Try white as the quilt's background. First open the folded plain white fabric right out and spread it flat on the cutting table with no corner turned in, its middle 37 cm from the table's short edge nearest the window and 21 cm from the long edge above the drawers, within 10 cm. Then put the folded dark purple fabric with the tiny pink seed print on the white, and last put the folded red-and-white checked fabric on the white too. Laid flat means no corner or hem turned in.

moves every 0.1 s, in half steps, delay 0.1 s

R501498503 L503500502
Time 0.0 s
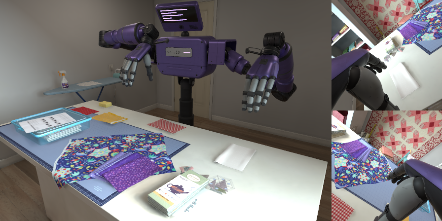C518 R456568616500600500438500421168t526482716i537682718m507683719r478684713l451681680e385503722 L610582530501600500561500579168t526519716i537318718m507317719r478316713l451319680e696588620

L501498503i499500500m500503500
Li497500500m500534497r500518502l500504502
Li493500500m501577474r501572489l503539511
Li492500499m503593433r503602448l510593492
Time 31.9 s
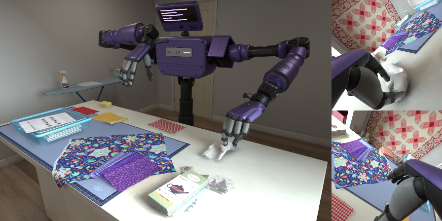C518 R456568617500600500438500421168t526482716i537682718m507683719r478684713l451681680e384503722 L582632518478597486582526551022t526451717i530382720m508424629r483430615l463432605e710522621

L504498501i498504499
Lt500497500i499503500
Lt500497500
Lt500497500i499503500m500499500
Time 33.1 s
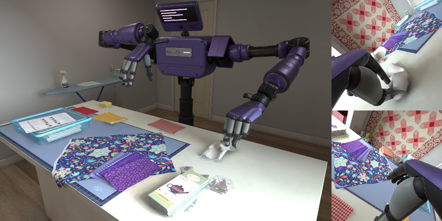C518 R456568617500600500438500421168t526482716i537682718m507683719r478684713l451681680e384503722 L582632518478597486582526551004t527439717i527394720m511424630r483430615l463432605e710522621

Lt500497500i501506500
Lt500497500i501506500
Lt500497500i501506500
Lt500497500i500506500
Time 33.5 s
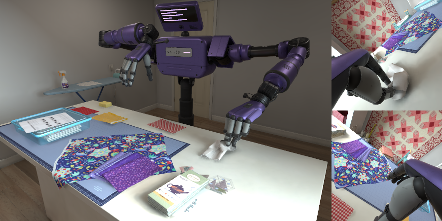C518 R456568617500600500438500421168t526482716i537682718m507683719r478684713l451681680e384503722 L582632518478597486582526551000t526436717i528401720m511424630r483430615l463432605e710522621

Lt500496500i501506500
Lt500496500i501507499
Lt500496500i501506499
Lt500495500
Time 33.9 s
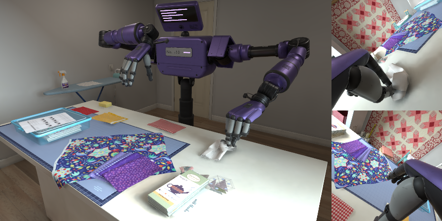C518 R456568617500600500438500421168t526482716i537682718m507683719r478684713l451681680e384503722 L582632518478597486582526551000t526433718i529407721m511424630r483430615l463432605e710522621

Lt500494498i501507498m500500499l500500499
Lt501481494i503519494m500500495r500499496l500499496
Lt503470489i505530488m500501494r500500495l501499495
Lt503466487i506533486m500500494r500500495l501499496
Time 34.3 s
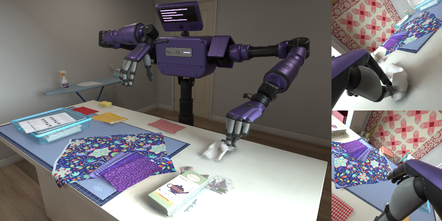C518 R456568617500600500438500421168t526482716i537682718m507683719r478684713l451681680e384503722 L582632518478597486582526551000t526434719i529409720m511424628r483430614l463431603e710522621

Lt501464487i503532486m500500494r500500495l501499496
Lm500500494r500499495l501499496
L503500502m500500495r500499495l501499496
Lm500500495r500499495l500499496
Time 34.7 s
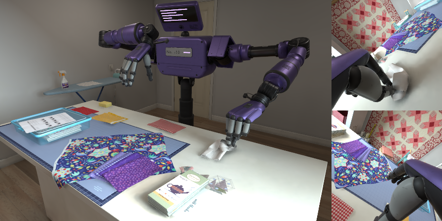C518 R456568617500600500438500421168t526482716i537682718m507683719r478684713l451681680e384503722 L582632518478597486582526551000t526432718i530409720m511424620r483429607l463430597e710522621

Lm500500495r499499495l500499496
L506500502m500499495r499499495l500499496
Lm500499496r499499496l500499496
Lm500498497r500498497l500499497
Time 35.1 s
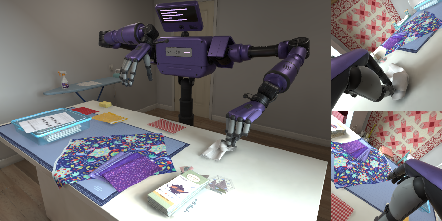C518 R456568617500600500438500421168t526482716i537682718m507683719r478684713l451681680e384503722 L583632518478597486582526551000t526432718i530409720m511424613r483428601l462428592e710522621

L503500502m500498498r500497498
hold
L504500501r499498499
hold
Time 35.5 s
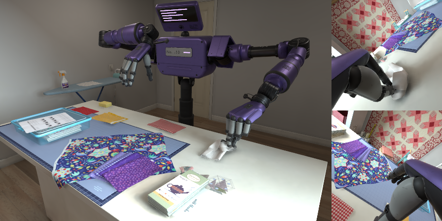C518 R456568617500600500438500421168t526482716i537682718m507683719r478684713l451681680e384503722 L583633518478597486582526551000t526432718i530409720m511421610r483426598l462427589e710522621

hold
hold
hold
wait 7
L506484502
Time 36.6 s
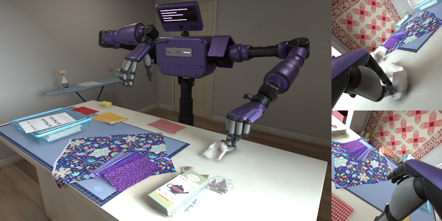C518 R456568617500600500438500421168t526482716i537682718m507683719r478684713l451681680e384503722 L583633517478597486582526551000t526432718i530409720m511421610r482425598l461427589e710523621

L508468498
L511460498
L511462498
L510464495
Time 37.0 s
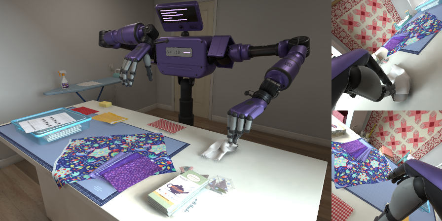C518 R456568617500600500438500421168t526482716i537682718m507683719r478684713l451681680e384503722 L584627517478597486582526551000t526432718i530409720m511421610r482425598l461427589e711520622

L509464497
L508464498
L508466498
L508478498
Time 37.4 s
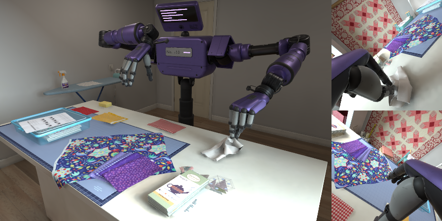C518 R456568617500600500438500421168t526482716i537682718m507683719r478684713l451681680e384503722 L585619516478597486582526551000t526432718i530409720m511421610r482425598l461427589e712518624

hold
hold
hold
hold
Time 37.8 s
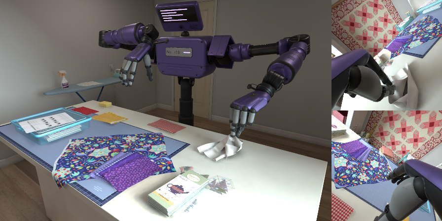C518 R456568616500600500438500421168t526482716i537682718m507683719r478684713l451681680e384503722 L586618515478597486582526551000t526432718i530409720m511421610r482425598l461427589e712517625

hold
hold
hold
hold
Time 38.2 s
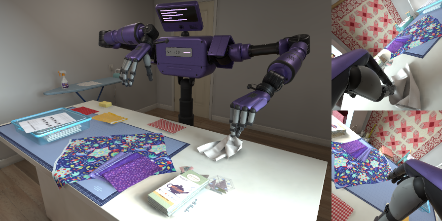C518 R456568617500600500438500421168t526482716i537682718m507683719r478684713l451681680e384503722 L586618515478597486582526551000t526432718i530409720m511421610r482425598l461427589e712517625

hold
hold
hold
hold
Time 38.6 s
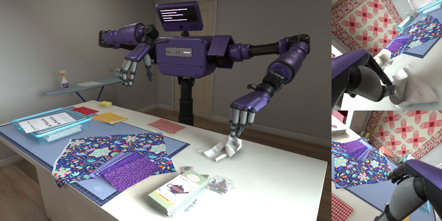C518 R456568617500600500438500421168t526482716i537682718m507683719r478684713l451681680e384503722 L586618515478597486582526551000t526432718i530409720m511421610r482425598l461427589e712517625

hold
hold
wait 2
L514470490502494497500
L524444478503488495500
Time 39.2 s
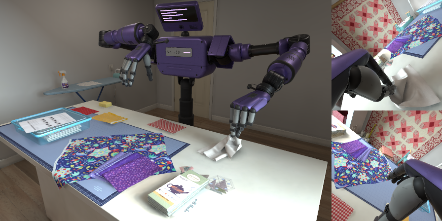C518 R456568616500600500438500421168t526482716i537682718m507683719r478684713l451681680e384503722 L586618515478597486582526552000t526432718i530409720m511421610r482425598l461427589e712517625

L529426471504484493500
L525430476504484493500
L521428478504484493500
L515426484503488495500
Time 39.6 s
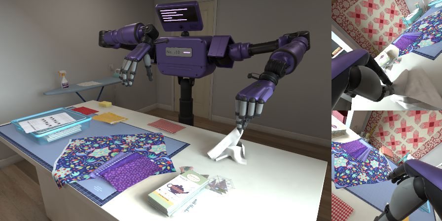C518 R456568617500600500438500421168t526482716i537682718m507683719r478684713l451681680e384503722 L592603509484598488576520562000t526432718i530409720m511421610r482425598l461427589e712512626

L507424493499494497500e486522474
L502422501
L497422508
L495422511
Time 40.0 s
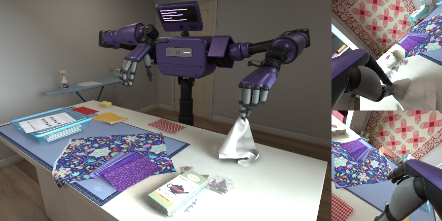C518 R456568617500600500438500421168t526482716i537682718m507683719r478684713l451681680e384503722 L593587507487598488573518566000t526432718i530409720m511421610r482425598l461427589e711508627

L495424511
L492424512
L492424512501502498500
L492428512e478546452
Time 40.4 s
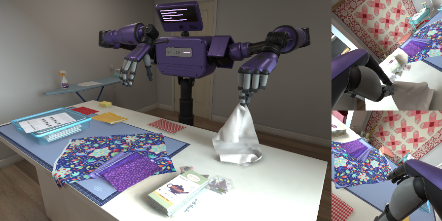C518 R456568617500600500438500421168t526482716i537682718m507683719r478684713l451681680e384503722 L591571508487598488573518566000t526432718i530409720m511421610r482425598l461427589e712506629

L496454509e481544456
L499484509
hold
hold
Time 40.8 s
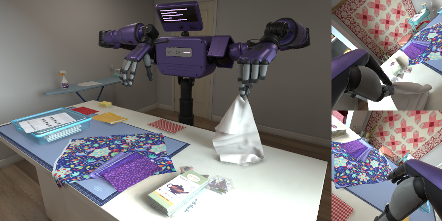C518 R456568617500600500438500421168t526482716i537682718m507683719r478684713l451681680e384503722 L591563509488599488573517566000t526432718i530409720m511421610r482425598l461427589e711507628

hold
hold
L500498507
L498498506
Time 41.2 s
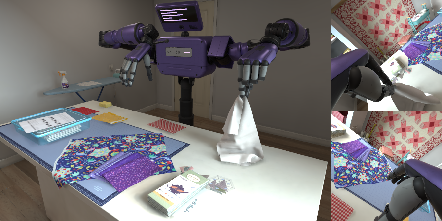C518 R456568617500600500438500421168t526482716i537682718m507683719r478684713l451681680e384503722 L590563509487599489573517566000t526432718i530409720m511421610r482425598l461427589e711507627

hold
hold
hold
hold
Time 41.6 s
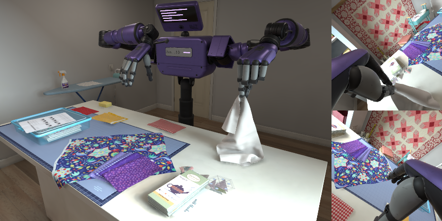C518 R456568617500600500438500421168t526482716i537682718m507683719r478684713l451681680e384503722 L590563509488599489573517566000t526432718i530409720m511421610r482425598l461427589e711508627

hold
hold
hold
hold
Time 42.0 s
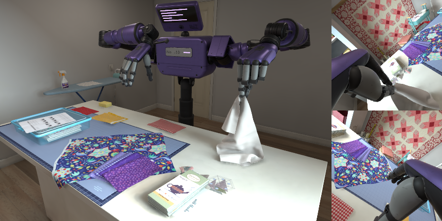C518 R456568616500600500438500421168t526482716i537682718m507683719r478684713l451681680e384503722 L590563509487599489573517566000t526432718i530409720m511421610r482425598l461427589e711508627

hold
L500494507
L496462509
L492428512e472534451
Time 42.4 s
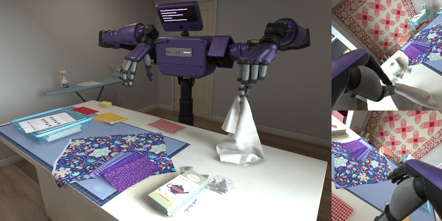C518 R456568616500600500438500421168t526482716i537682718m507683719r478684713l451681680e384503722 L590562509488599489573517566000t526432718i530409720m511421610r482425598l461427589e711508627

L494418513e468514453
L494428513500500500500e468500458
L496436509e468482465
L493428507e465458473
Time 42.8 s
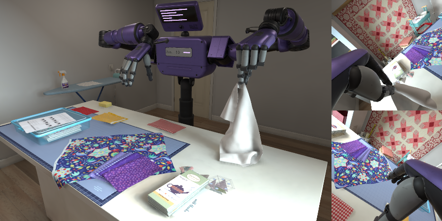C518 R456568617500600500438500421168t526482716i537682718m507683719r478684713l451681680e384503722 L588546510488599489573516566000t526432718i530409720m511421610r482425598l461427589e709509623

L487416508
L483408511
L481404511
L483406511
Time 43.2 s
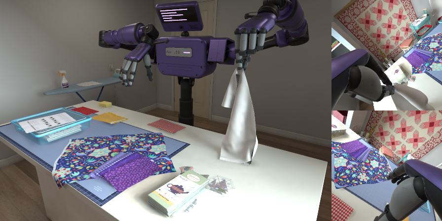C518 R456568617500600500438500421168t526482716i537682718m507683719r478684713l451681680e384503722 L584528510489599490574515566000t526432718i530409720m511421610r482425598l461427589e704499621

L485408509497500505500
L483408511
L482408512
L481406511
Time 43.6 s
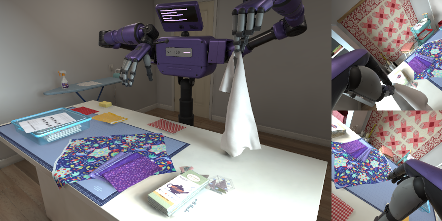C518 R456568616500600500438500421168t526482716i537682718m507683719r478684713l451681680e384503722 L580509512487599490574516566000t526432718i530409720m511421610r482425598l461427589e699485623

L483416511
L490450508
hold
hold
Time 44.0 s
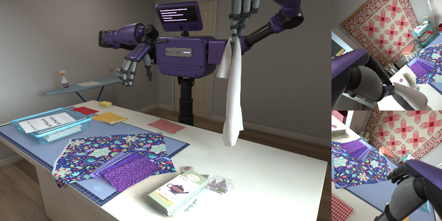C518 R456568617500600500438500421168t526482716i537682718m507683719r478684713l451681680e384503722 L577495513488599489574516566000t526432718i530409720m511421610r482425598l461427589e692474624

hold
hold
hold
L506496506
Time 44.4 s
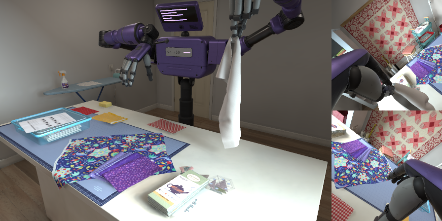C518 R456568617500600500438500421168t526482716i537682718m507683719r478684713l451681680e384503722 L577496513487598489573518566000t526432718i530409720m511421610r482425598l461427589e693475624

L508498505
hold
hold
hold
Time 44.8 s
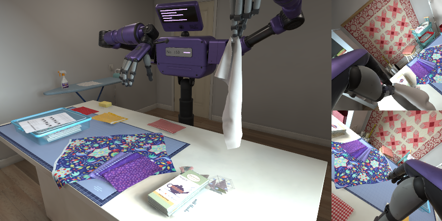C518 R456568616500600500438500421168t526482716i537682718m507683719r478684713l451681680e384503722 L577496513487598489573518566000t526432718i530409720m511421610r482425598l461427589e694475625

hold
hold
hold
hold
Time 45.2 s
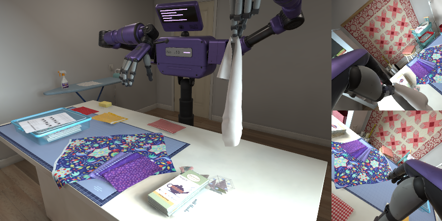C518 R456568617500600500438500421168t526482716i537682718m507683719r478684713l451681680e384503722 L577496513487598489573518566000t526432718i530409720m511421610r482425598l461427589e693475625

hold
hold
hold
hold
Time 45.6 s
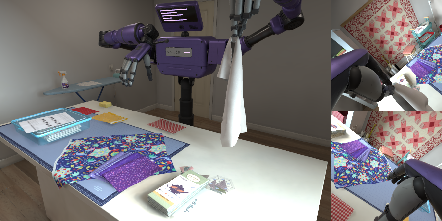C518 R456568617500600500438500421168t526482716i537682718m507683719r478684713l451681680e384503722 L577496513487598489573518566000t526432718i530409720m511421610r482425598l461427589e693475625

hold
hold
hold
hold
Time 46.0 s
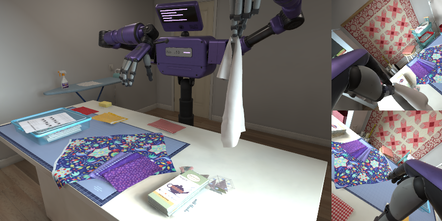C518 R456568617500600500438500421168t526482716i537682718m507683719r478684713l451681680e384503722 L577496513487598489573518566000t526432718i530409720m511421610r482425598l461427589e693475625

hold
hold
hold
hold
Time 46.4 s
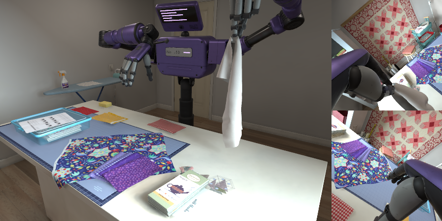C518 R456568617500600500438500421168t526482716i537682718m507683719r478684713l451681680e384503722 L577496513487598489573518566000t526432718i530409720m511421610r482425598l461427589e693475625

hold
hold
hold
hold
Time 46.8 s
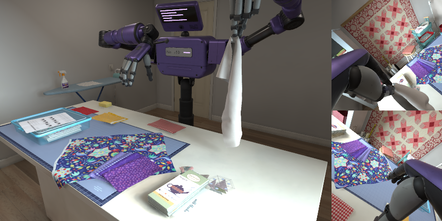C518 R456568617500600500438500421168t526482716i537682718m507683719r478684713l451681680e384503722 L577496513487598489573518566000t526432718i530409720m511421610r482425598l461427589e693475625

hold
hold
hold
hold
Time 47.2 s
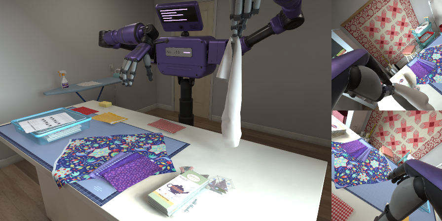C518 R456568617500600500438500421168t526482716i537682718m507683719r478684713l451681680e384503722 L577496513487598489573518566000t526432718i530409720m511421610r482425598l461427589e693475625

hold
hold
hold
hold
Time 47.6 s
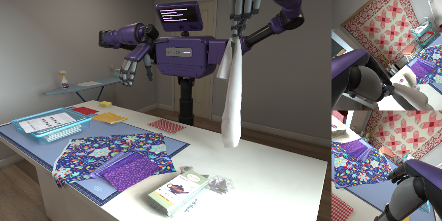C518 R456568617500600500438500421168t526482716i537682718m507683719r478684713l451681680e384503722 L577496513487598489573518566000t526432718i530409720m511421610r482425598l461427589e693475625

hold
hold
hold
hold
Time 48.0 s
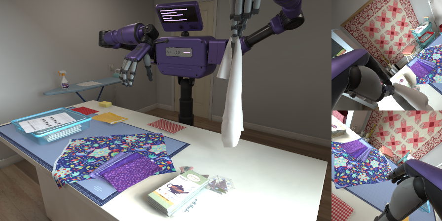C518 R456568617500600500438500421168t526482716i537682718m507683719r478684713l451681680e384503722 L577496513487598489573518566000t526432718i530409720m511421610r482425598l461427589e693475625

hold
hold
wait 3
Ri497500500m500478499r500492501l500499500
Ri494500500m500431482r500452497l502474510
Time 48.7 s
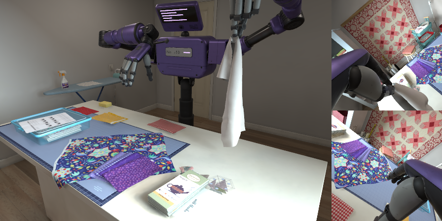C518 R456568617500600500438500421168t526482716i537682718m507683719r478684713l451681680e384503722 L577496513487598489573518566000t526432718i530409720m511421610r482425598l461427589e693475625

Ri491500499m502404441r502398459l508421502
Rm504425417r504402415l513393459
Rm503468436r508448411l510423419
Rr502491450l507474428
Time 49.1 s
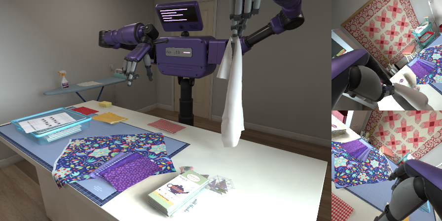C518 R456568617500600500438500421124t526481716i528682717m509582660r481579668l455594678e384503722 L577496513487598489573518566000t526432718i530409720m511421610r482425598l461427589e693475625

Ri499500500m501499493r500501485l501500470
Rr500500497l500503492
Rm500500499r500500498l501500497
R507502500497500498500t500506501i500486502l501501496 L499496509500494500500
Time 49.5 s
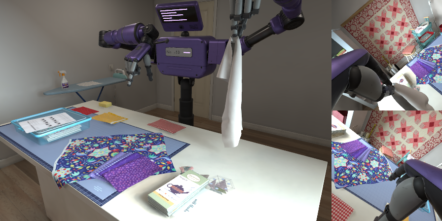C518 R456568616500600500438500421122t526481716i526683717m511576631r483570617l462567608e384503722 L577496513487598489573518566000t526432718i530409720m511421610r482425598l461427589e693475625

R521512490492500490500t500512501i500482502 L487494516503480499500e461444508
R531522485488500485500t500512501i500485501 L476490522504468498500
R534526484486500481500t500513500i500488500 L469488525502464497500
R536524481484500480500t500513500i500488500 L472488525501464498500
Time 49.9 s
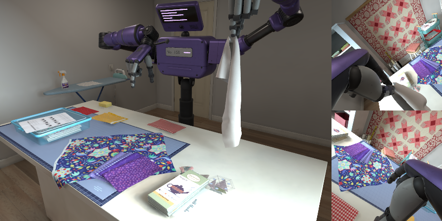C518 R460571614506600496438500421101t527493717i526665719m511576630r483570616l463568605e383507722 L575495515488599490564516575000t526432718i530409720m511421610r482425598l461427589e691468629

R539526480484500480500t500512500i500488500 L476490522501464498500
R539526480484500480500t500513500i500488500 L476492522503464499500
R536526481483500482500t500512500i500488500e482562505 L472492525504466498500e418432501
R534526481482500481500t500511500i500488500e484562506 L470490524504466498500e419448485
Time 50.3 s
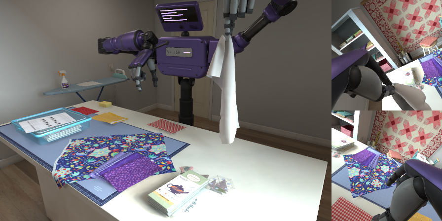C518 R469576608519597485438501421078t527508718i527649719m511576630r483570616l463568605e381517721 L569494519491599490541513590000t526432718i530409720m511421610r482425598l461427589e683452639

R536526481483500479500t500511500i500488500e484568506 L473490523504466498500e416454479
R538528479484500480500t500511500i500488500e487572506 L475492520504466498500e412458474
R538528479484500480500t500510500i500488500e491574503 L472492520504466498500e411462468
R536528481484500480500t500510500i500488500e491576506 L471492522507466497500e406466465
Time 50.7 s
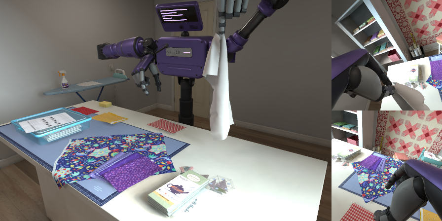C518 R477582603532591475439500421055t527523718i527633720m511576630r483570616l463568605e379528722 L563492523494599490515510598000t526432718i530409720m511421610r482425598l461427589e673443640

R536528481484500480500t500510500i500495500e493578507 L471492522507466497500e403470463
R539530480484500480500t500510500i500495500e496580507 L473492523507466497500e402476460
R539528480483502479500t500510500i500496500e500582507 L474492521506466499500e401480457
R539530480483502479500t500503499i500493499m500500499r500500499l500500499 L474492521506466499500e398484455
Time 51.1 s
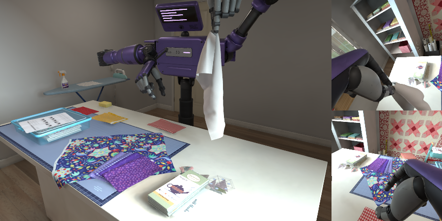C518 R486587597544583466439500421038t527536718i527624720m511576630r483570616l463568605e378541722 L556491527497600492488507599000t526432718i530409720m511421610r482425598l461427589e660437638

R538530479483500482500t500502500i499498500m500500499r499500500l500500499 L472492520508466498500e396490451
R538530479483500482500t500507499i500495499r500500499 L471494522508468498500e394498443
R538530479484502480500t501516498i501487497m500500495r500501496l501501496 L474494519508466498500e400514430
R539532480484502480500t500501500i500499500m500500501r500500501l501500500 L475494520508466498500e400528418
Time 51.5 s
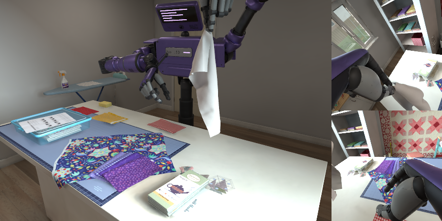C518 R494593592555572457439500421029t526542717i527619719m511576629r482570615l463568604e380556723 L550489532498600495462504592000t526432718i530409720m511421610r482425598l461427589e647434633

R540530479483502479500i499505501r500500502 L475494520508466498500e400538411
R533526483485500483500t499493502 L479496517508472498500e409538419
R517514492l500500501 L491500511508486498500e431528445
R506502499496502495500
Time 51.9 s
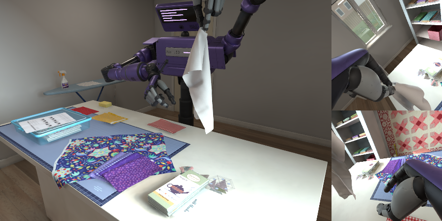C518 R502598586564559451439500421027t526544717i527619719m511576630r483570615l463568604e384573724 L544487535499600497439502579000t526432718i530409720m511421610r482425598l461427589e635439621

hold
hold
R501500503
hold
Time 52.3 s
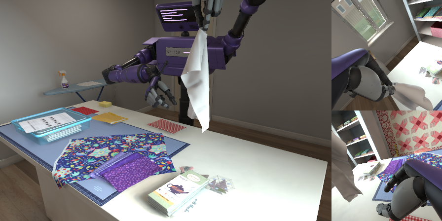C518 R503598586565557449438500421028t526544718i527619719m511576630r483570616l463568604e384575725 L545488536500600500438500579000t526432718i530409720m511421610r482425598l461427589e633440619

R502500504 L501500503
R504500505 L502500501
hold
hold
